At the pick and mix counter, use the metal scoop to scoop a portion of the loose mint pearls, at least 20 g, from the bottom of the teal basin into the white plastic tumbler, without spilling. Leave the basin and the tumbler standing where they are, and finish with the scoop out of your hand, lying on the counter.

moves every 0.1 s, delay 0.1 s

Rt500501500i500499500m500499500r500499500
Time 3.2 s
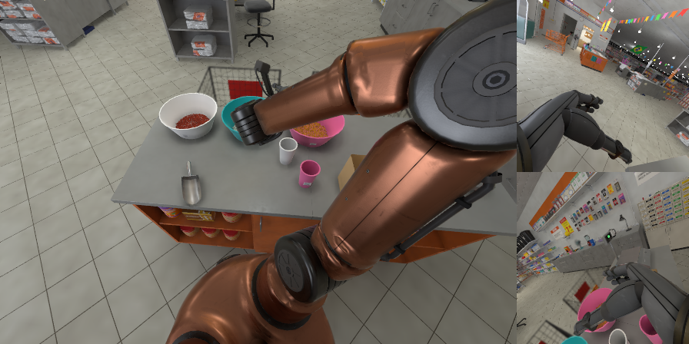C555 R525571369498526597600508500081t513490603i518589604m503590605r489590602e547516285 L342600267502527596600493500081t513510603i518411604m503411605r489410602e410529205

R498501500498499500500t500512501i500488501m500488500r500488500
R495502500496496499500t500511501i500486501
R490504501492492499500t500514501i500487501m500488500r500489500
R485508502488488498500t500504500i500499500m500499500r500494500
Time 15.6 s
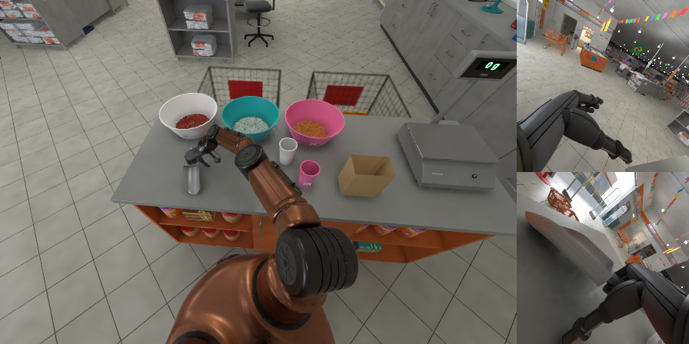C555 R424683388477597499406478473045t524471594i517528559m504530556r493523558e498617341 L342600267501527596600493500081t513510603i518411604m503411605r489410602e410529205

Rt503501501i500501498r500501500
Rt504510506
Rt503517509m500500499
Rt500520508
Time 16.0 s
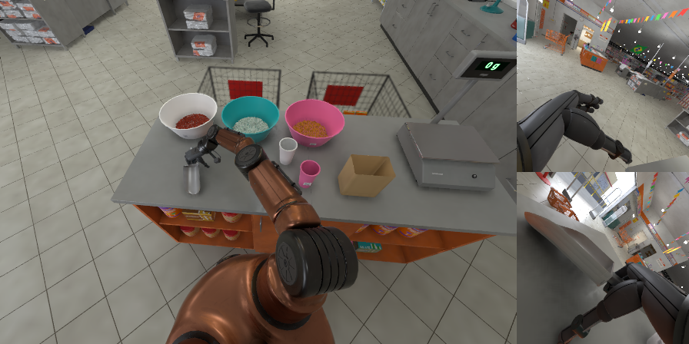C555 R424683388477597499406478473041t527476597i517530558m504531556r493524558e498617341 L342600267501527596600493500081t513510603i518411604m503411605r489410602e410529205

R500500499t496532509
Rt490534508m500501499r500501496
Rt489535505m500502498
Rt491537500i500499499
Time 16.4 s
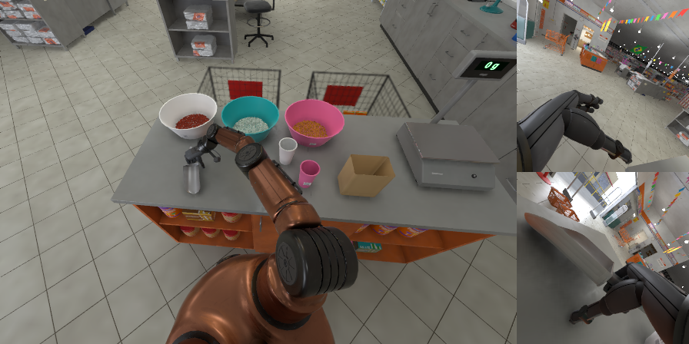C555 R424682388478598499406479473017t522500606i517530558m504530555r493525556e498616342 L342600267501527596600493500081t513510603i518411604m503411605r489410602e410529206

Rt496536495r500501499
Rt504534491m500501499
Rt504531488r500501499
Rt504524489
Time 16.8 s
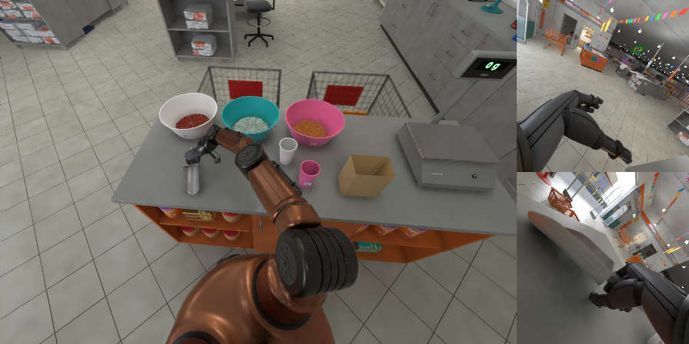C555 R424683388478597499406478473000t518536603i517532557m504531554r493526554e499616341 L342600267502527596600493500081t513510603i518411604m503411605r489410602e411529205

Rt506516491r500501498
hold
Rt507510493i499502497m500504500r499503498
Rt506511493i498502496m500505501r498503499
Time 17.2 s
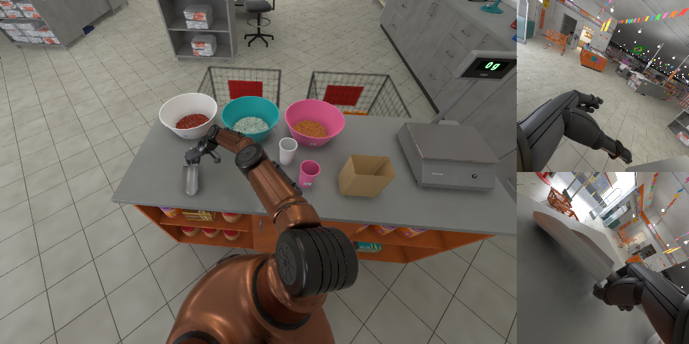C555 R424683388477597499406478473000t521547598i518533557m505531554r493527553e499616341 L342600267501527596600493500081t513510603i518411604m503411605r489410602e410529205

Rt504510493r498503499
Rt502509494i498501495m500505501r498503499
Ri499501494m500504500r499503498
Rm500503499r500502497
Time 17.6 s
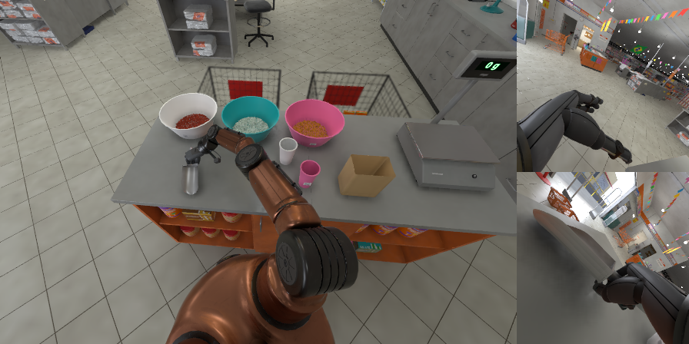C555 R424683388477597499406478473000t526552594i516535555m505534555r491531552e499616341 L342600267501527596600493500081t513510603i518411604m503411605r489410602e410529205

hold
hold
Ri502500499m500499498r502500498
Ri502500498m500499497r502501497
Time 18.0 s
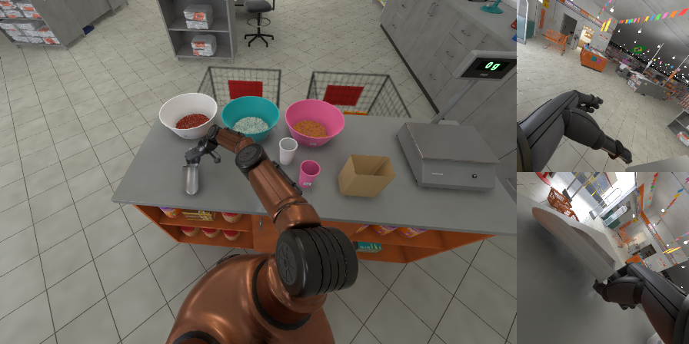C555 R424683388477597499406478473000t526553593i516535554m505534554r491531550e499616341 L342600267501527596600493500081t513510603i518411604m503411605r489410602e410529205

Ri503500497r502501496
Rr501502496
Ri501499495m499502499r500503497
R501498500i500499495m499503501r498503499
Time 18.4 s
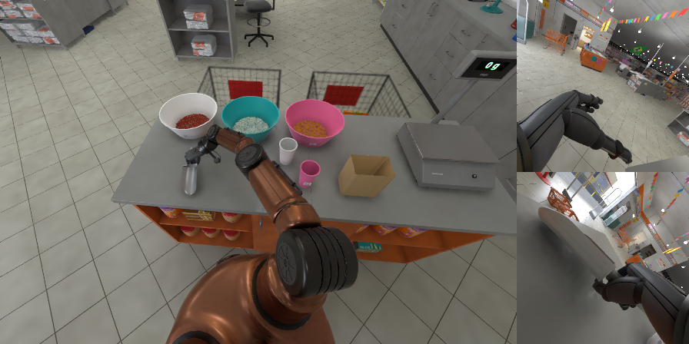C555 R424683388477597499406478473000t527553593i519535554m505532552r493531548e499616341 L342600267501527596600493500081t513510603i518411604m503411605r489410602e410529205

R501492500
R503484501500501500500i498500500m500501502r498501502
R506474503500503501500m501502502r499502502
R511465506500506501500i497500500m501502503
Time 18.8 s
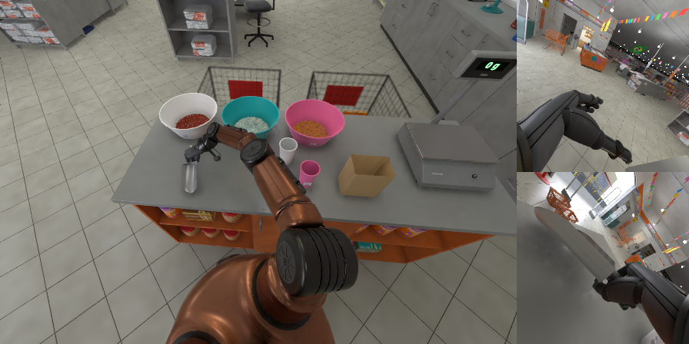C555 R425678388477597499406478474000t527553593i518535554m504533553r491531550e503613344 L342600267502527596600493500081t513510603i518411604m503411605r489410602e411529205

R518461510500514502500i498500498m501503502
R523462512500521504500i498500496r500502498
R531464514500525504500i500500495m500503498r501502496
R538466517501527504500
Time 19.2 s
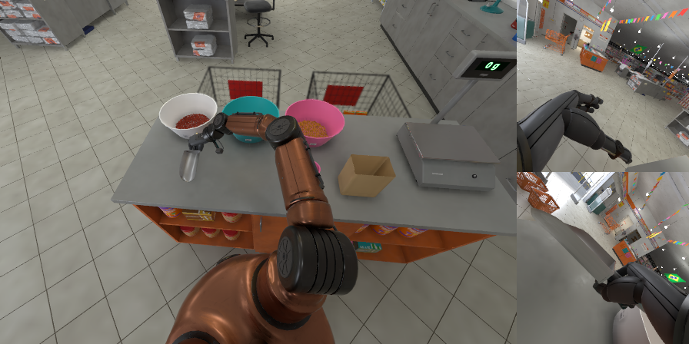C555 R433662393474596506403474497000t527553593i516535555m505534556r491532551e521597350 L342600267502527596600493500081t513510603i518411604m503411605r489410602e410529205

R542469520502527505500
R546474522502527504500i502500499m499499499r500500499
R548478523502526503500m499499498r499500499
R548482524502525503500i503500498m498499498
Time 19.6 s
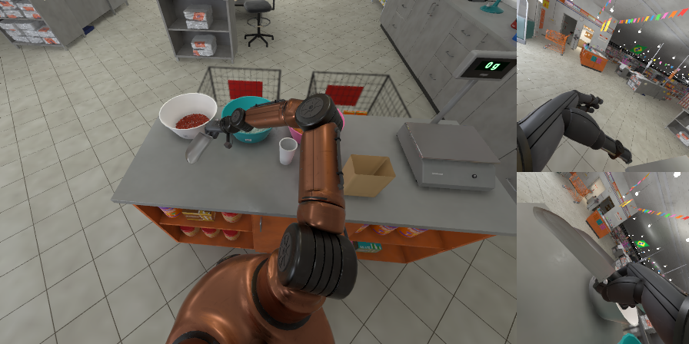C555 R452650403474595519412469535000t527553593i517535554m505533554r492531550e539579348 L342600267502527596600493500081t513510603i518411604m503411605r489410602e410529205

R549485525503525503500i502500497m499501498r499501498
R550487526503524502500r499502498
R550489526503524502500i500500496m501503500
R550490526503524502500
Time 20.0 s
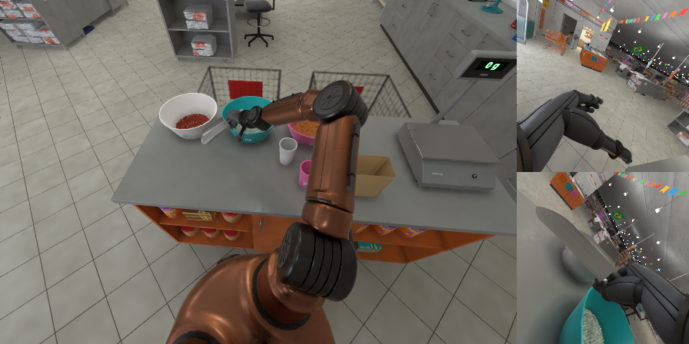C555 R474644415480593532432463564000t528553593i519535554m504533553r491531549e548568343 L342600267502527596600493500081t513510603i518411604m503411605r489410602e410529205

R550492526504525501500
R549494526504525500500
R546495525503524500500
R543496523503523500500e496498500
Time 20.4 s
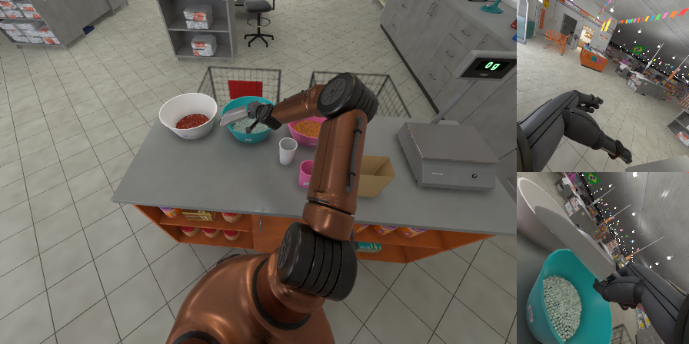C555 R496641427493591542461459582000t528553593i518535553m505533553r491531549e548562341 L342600267501527596600493500081t513510603i518411604m503411605r489410602e410529205

R536497519503520500500
R530498515503517500500
R520498510502512500500
R513499507501508500500
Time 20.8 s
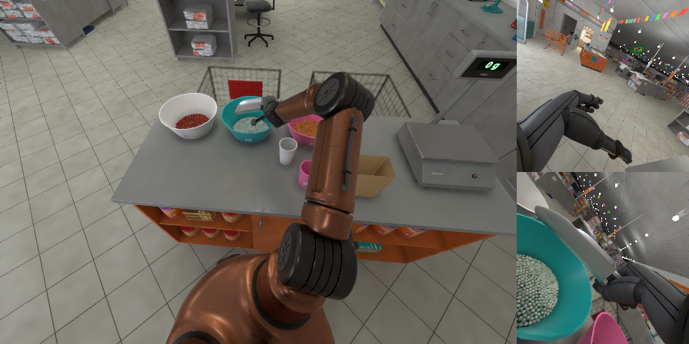C555 R512640435505589546486455588000t528553593i518535553m505533553r491531549e546562341 L342600267501527596600493500081t513510603i518411604m503411605r489410602e410529205

R506499503501504500500
R502499501
hold
hold
R500499501501500496500
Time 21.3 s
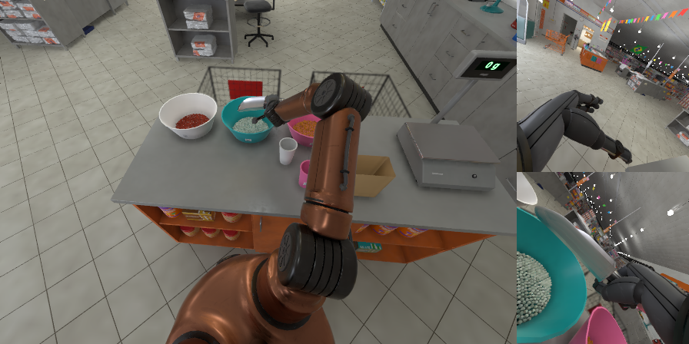C555 R514640436507588546490454588000t528553593i518535553m505533553r491531549e545562342 L342600267501527596600493500081t513510603i518411604m503411605r489410602e410529205

R501499502501499491500
R501498505502498484500
R501498507503497478500
R500498508503496474500
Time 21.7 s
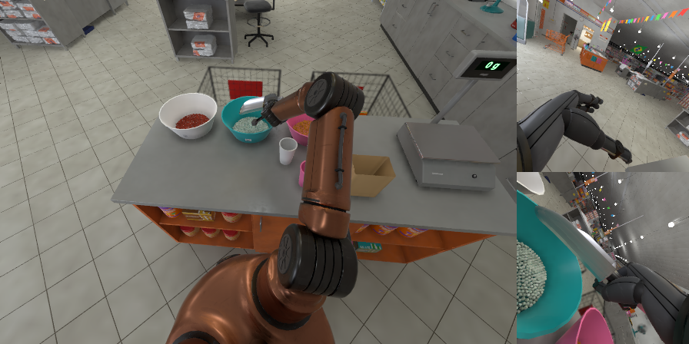C555 R515640438522584549480455587000t528553593i518535553m505533553r491531549e542562342 L342600267501527596600493500081t513510603i518411604m503411605r489410602e410529205

R499499508503496472500
R498499509504497471500
R498499509504497472500e480513506
R497500508503496472500e480513505
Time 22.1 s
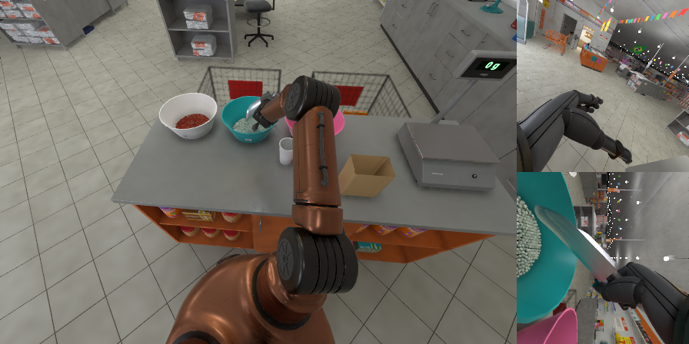C555 R516639442552565555457464583000t528553593i518535553m505533553r491531549e531565345 L342600267501527596600493500081t513510603i518411604m503411605r489410602e410529205

R497502507503496471500e478515505
R495502507504496471500
R494503507504496472500
R492507507504496472500
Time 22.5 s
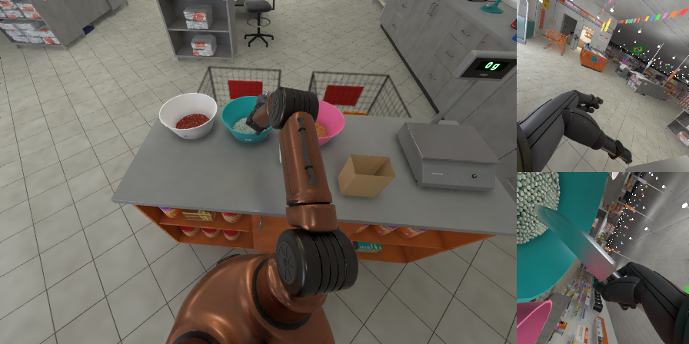C555 R515639446570535562440482578000t528553593i518535553m505533553r491531549e522571347 L342600267501527596600493500081t513510603i518411604m503411605r489410602e410529205

R491512507503497472500
R487521505501497475500
R484527503500497479500
R476522498500497487500
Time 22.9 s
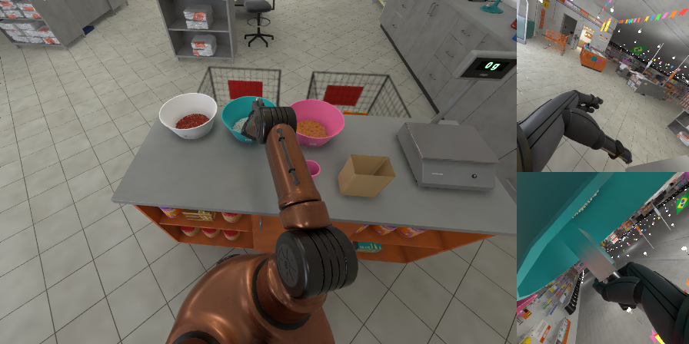C555 R510645449575504566434506575000t528553593i518535553m505533553r491531549e512584348 L342600267501527596600493500081t513510603i518411604m503411605r489410602e410529205

R469511493
R465504490
R464502490499500502500
R464501490498499505500
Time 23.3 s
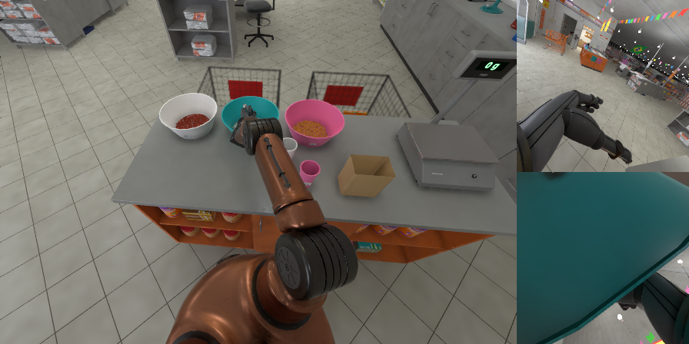C555 R497650446573498568433511573000t528553593i518535554m505533553r491531549e504593347 L342600267501527596600493500081t513510603i518411604m503411605r489410602e410529206

R467501490498499508500i498500500m500501501r501501500
R482501494497500513500r502501500e502493500
R499503499495500519500i497500499m500502502r502502500e513489505
R514505504494500523500i498500497m500502501
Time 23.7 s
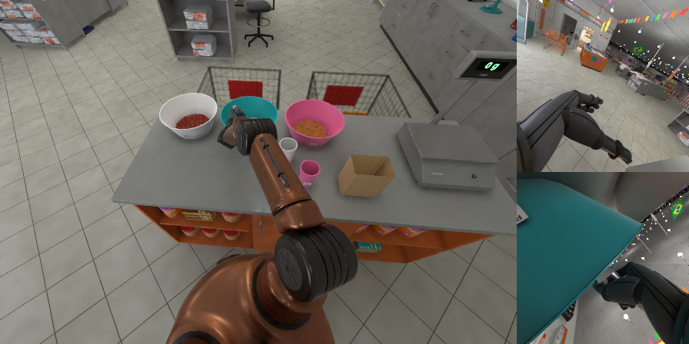C555 R486650443572511568431503573000t527553593i517535555m504533554r492531550e500592345 L342600267501527596600493500081t513510603i518411604m503411605r489410602e411529206

R522507506493499525500i499500496m500503500r501503499
R524511507492499527500i501500495m500503499r499503498
R524514507493499527500
R522517508493499527500
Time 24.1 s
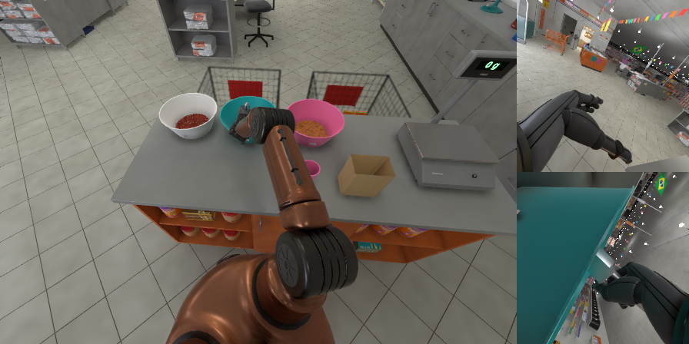C555 R494654446562543566433484573000t527553593i516535554m504534554r493532550e510585348 L342600267501527596600493500081t513510603i518411604m503411605r489410602e410529206

R522517508493499527500
R521511505494502526500i501500499m500500498r499499499
R520504502495505525500r498499498
R517499500495507526500i502500499r498499497
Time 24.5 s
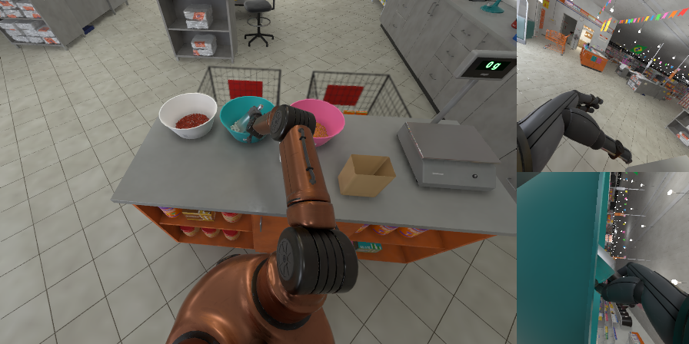C555 R502661448540569560444467576000t527553593i517535554m504533554r492531550e524586349 L342600267502528596600493500081t513510603i518411604m503411605r489410602e410529205

R516497499495509527500i502500497m501501498e529499499
R513496499496509527500i501500497r500501497e529501498
R511495500497509528500i500500496m501502499r501503498e528503497
R507494500498510528500
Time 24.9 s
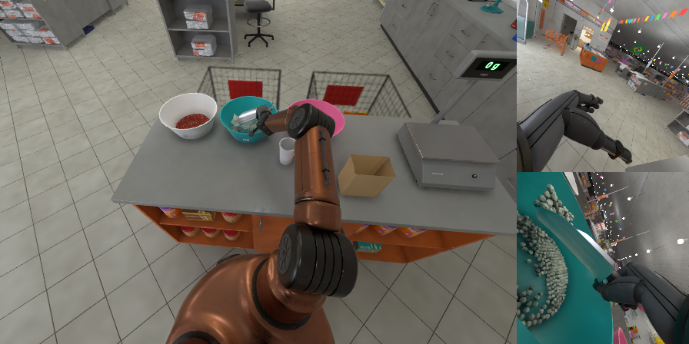C555 R507661448516585551471455584000t528553593i518535554m505533552r491530548e536586349 L342600267502527596600493500081t513510603i518411604m503411605r489410602e410529205

R504493500500510528500
R501492499502509528500
R500491499504508528500
R497489499506507527500
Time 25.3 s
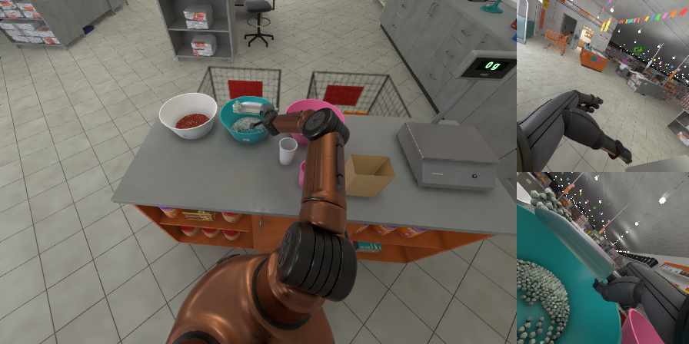C555 R508658448487585551504449586000t528553593i518535553m506533553r492531548e546589347 L342600267502527596600493500081t513510603i518411604m503411605r489410602e410529205

R496486500508507527500
R495486500508505524500
R496488500507504520500e512522495
R496491500505503514500
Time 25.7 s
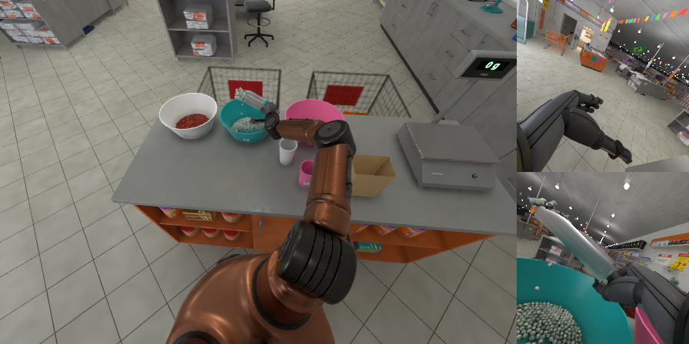C555 R505651448462569561532447579000t528553593i518535553m506533553r492531548e554597345 L342600267502527596600493500081t513510603i518411604m503411605r489410602e410529205

R498494500503502509500
R498497499501501505500
hold
hold
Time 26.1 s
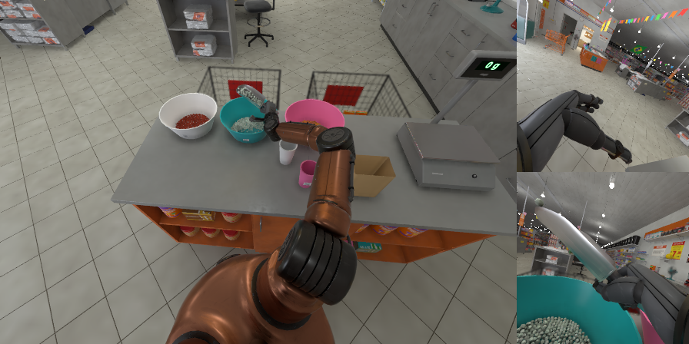C555 R503649448456562565540449576000t528553593i518535553m506533553r492531548e556602344 L342600267501527596600493500081t513510603i518411604m503411605r489410602e410529205

hold
hold
hold
R500500500
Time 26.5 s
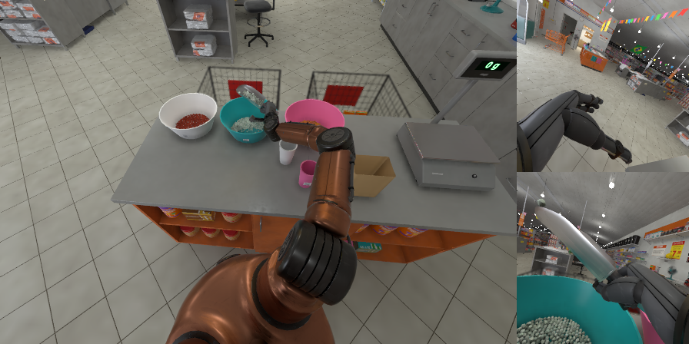C555 R504649448456562565540449576000t528553593i518535553m506533553r492531548e556602344 L342600267501527596600493500081t513510603i518411604m503411605r489410602e410529205

hold
hold
hold
hold
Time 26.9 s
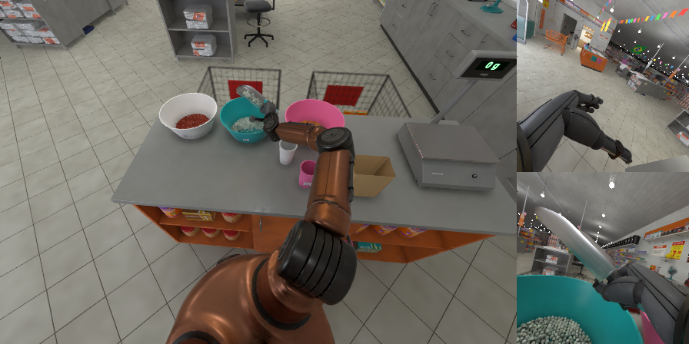C555 R503649448456562565540449576000t528553593i518535553m506533553r492531548e556602344 L342600267501527596600493500081t513510603i518411604m503411605r489410602e410529205

hold
hold
hold
hold
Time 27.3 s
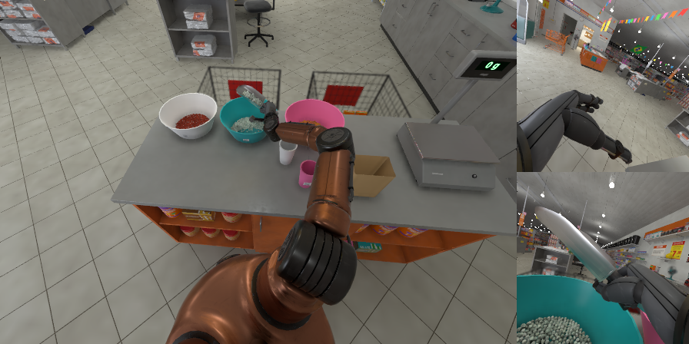C555 R503649448456562565540449576000t528553593i518535553m506533553r492531548e556602344 L342600267501527596600493500081t513510603i518411604m503411605r489410602e410529205

R504498497500499498500
R510496494500497496500
R519492490499495494500
R526489486498493492500
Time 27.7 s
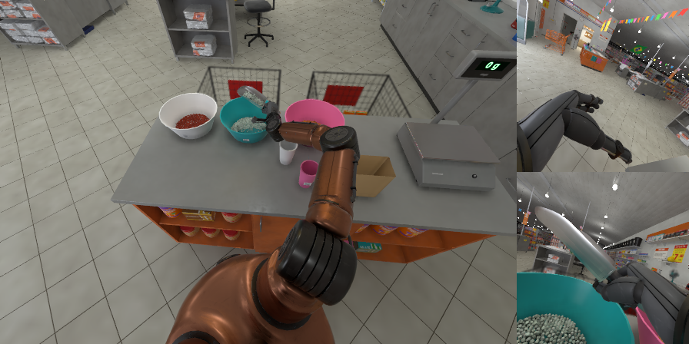C555 R507649447457564563535447577000t528553593i518535553m506533553r492531548e558600343 L342600267501527596600493500081t513510603i518411604m503411605r489410602e411529205

R533487482497490490500
R539486478496488487500
R543486476497487486500
R545487476497486486500e535482472
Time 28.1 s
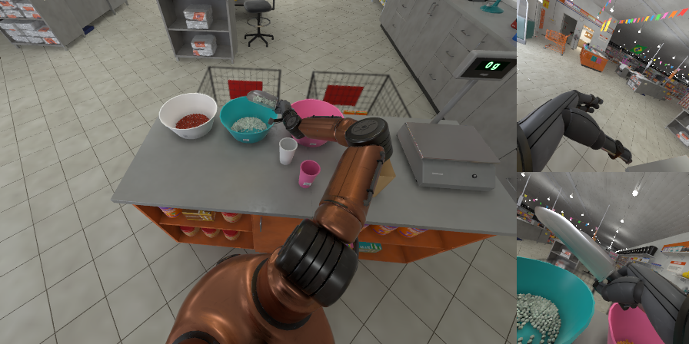C555 R522644438460574554514446583000t528553593i518535553m506533553r492531548e571588337 L342600267501527596600493500081t513510603i518411604m503411605r489410602e410529205

R546490476497486485500e535491469
R544494476498486485500
R544498475499486485500
R545502475499486485500
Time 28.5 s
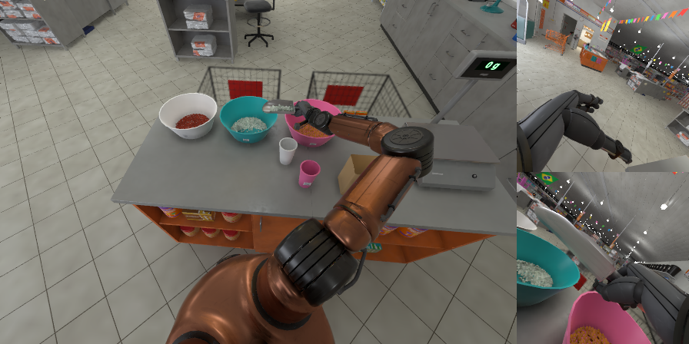C555 R542640427468584544483449584000t528553593i518535553m506533553r492531548e586583323 L342600267502527596600493500081t513510603i518411604m503411605r489410602e410529205

R545505476499486485500
R543507477500486485500
R535504482500487483500
R524499488501488482500
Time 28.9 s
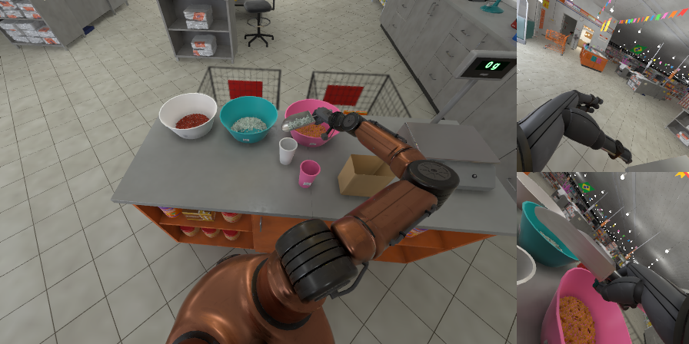C555 R561643417480590539455456578000t528553593i518535553m506533553r492531548e597595309 L342600267502527596600493500081t513510603i518411604m503411605r489410602e410529205

R514494494501489482500
R508493498501491482500
R504491501501493484500
R501491502501494486500
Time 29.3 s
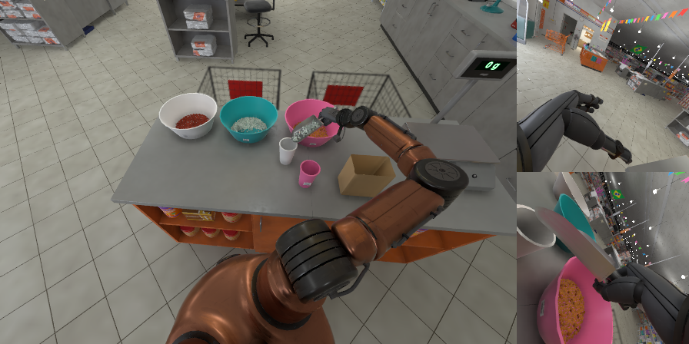C555 R568641415500592540433470568000t528553593i518535553m506533553r492531548e598591307 L342600267501527596600493500081t513510603i518411604m503411605r489410602e410529205

R500492502501495489500
R499494502501497491500
R499496501500498494500
R499496501500498496500
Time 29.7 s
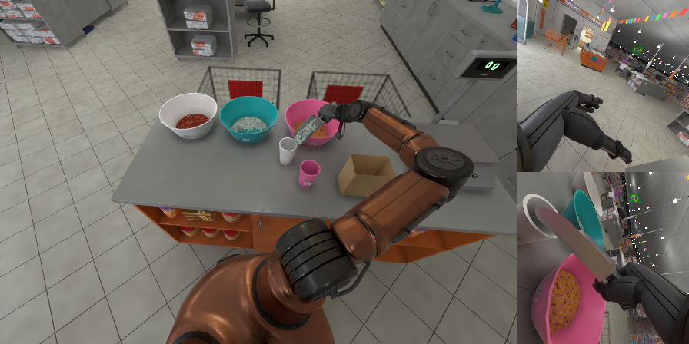C555 R568638416512590542425481563000t528553593i518535553m506533553r492531548e596584309 L342600267501527596600493500081t513510603i518411604m503411605r489410602e410529205

hold
hold
hold
hold
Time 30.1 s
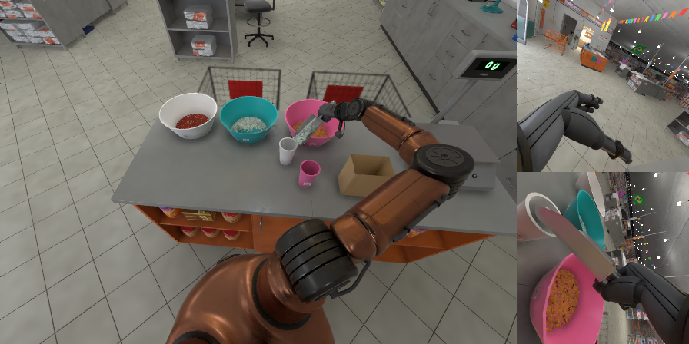C555 R568638417514590542423483562000t528553593i518535553m506533553r492531548e596583310 L342600267501527596600493500081t513510603i518411604m503411605r489410602e410529205

hold
hold
hold
hold
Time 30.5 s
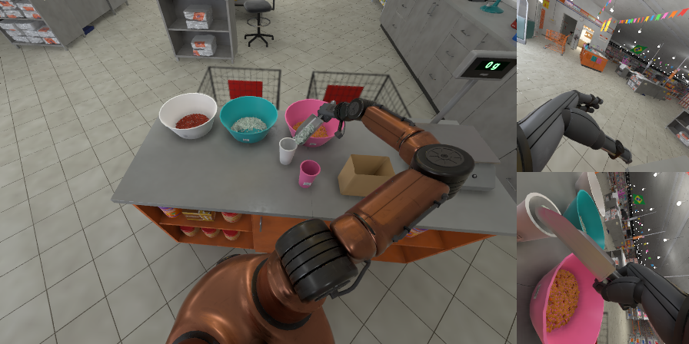C555 R568638417514590542424483562000t528553593i518535553m506533553r492531548e596583310 L342600267501527596600493500081t513510603i518411604m503411605r489410602e410529205

hold
hold
hold
hold
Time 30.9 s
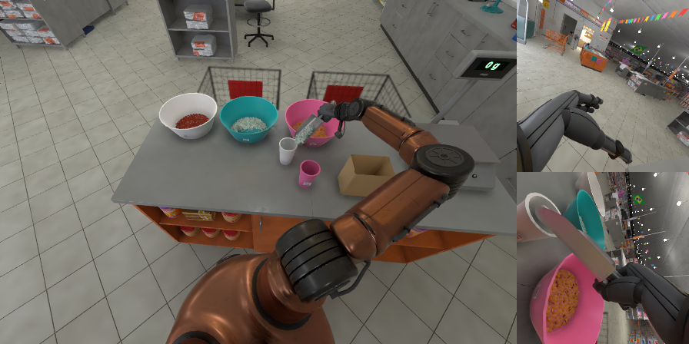C555 R568638417514590542424483562000t528553593i518535553m506533553r492531548e596583310 L342600267501527596600493500081t513510603i518411604m503411605r489410602e410529205

hold
hold
hold
hold
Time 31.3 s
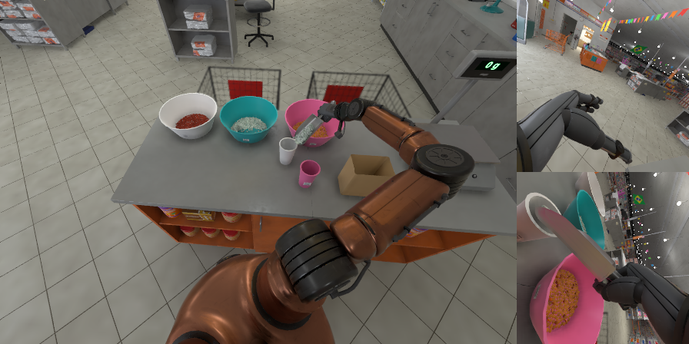C555 R568638417514590542424483562000t528553593i518535553m506533553r492531548e596583310 L342600267501527596600493500081t513510603i518411604m503411605r489410602e410529205

R500499499500500500500
R499499500500500499500
R497498501500499497500
R494497501499498495500
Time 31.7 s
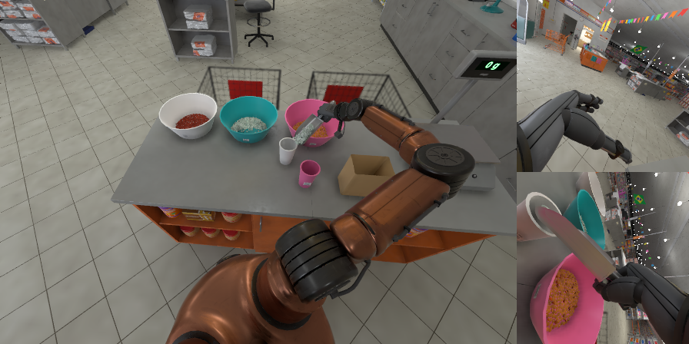C555 R568638417515589542423484562000t528553593i518535553m506533553r492531548e596582310 L342600267501527596600493500081t513510603i518411604m503411605r489410602e410529205

R493497502499498493500
R492497502499498492500
R492496502499498492500
R491495503499498492500
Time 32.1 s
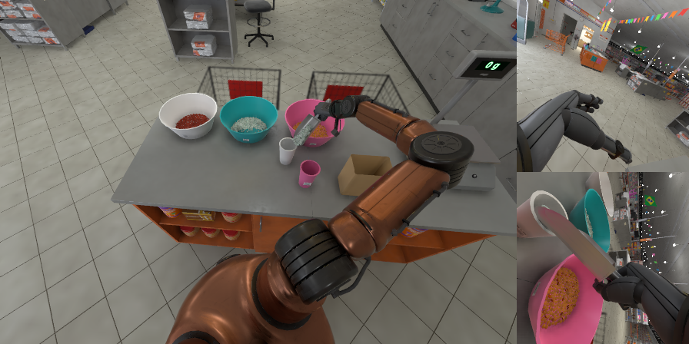C555 R565637417523588542420493560000t528553593i518535553m506533553r492531548e593577313 L342600267501527596600493500081t513510603i518411604m503411605r489410602e410529205

R492495503500498492500
R492494503499498491500
R492493502499498491500
R492493502499497492500
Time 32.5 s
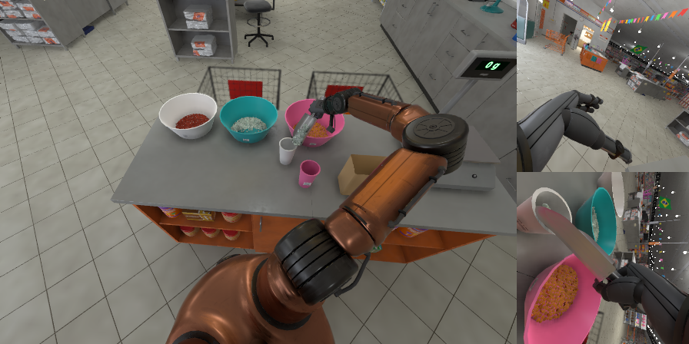C555 R562635419534584542418504557000t528553593i518535553m506533553r492531548e587569317 L342600267501527596600493500081t513510603i518411604m503411605r489410602e410529205

R492494502499497492500
R491494503499497492500
R491494503499497491500
R491495502499498491500
